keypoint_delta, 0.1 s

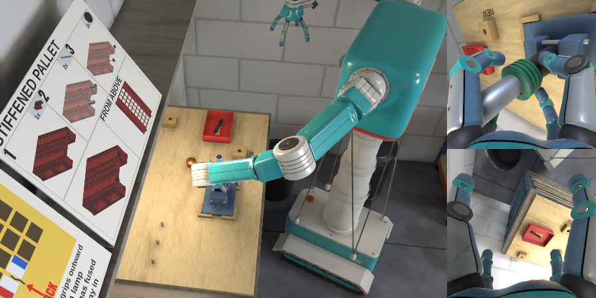R 247 1028 1507, 0 100 0, -49 0 -87, 126, tips 0 -73 123, 72 0 123, 0 72 123, -72 0 123. L -18 1248 995, 21 77 60, 49 44 -75, 56, tips 0 35 123, 35 0 123, 0 -34 123, -34 0 123. Base. Camera 1388, 0 74 67, 100 0 0

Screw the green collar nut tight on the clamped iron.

R500500500500500500500500500r500500500 L500500500498499503503503497t500497500i498500500m500502500r502500500 B500500500
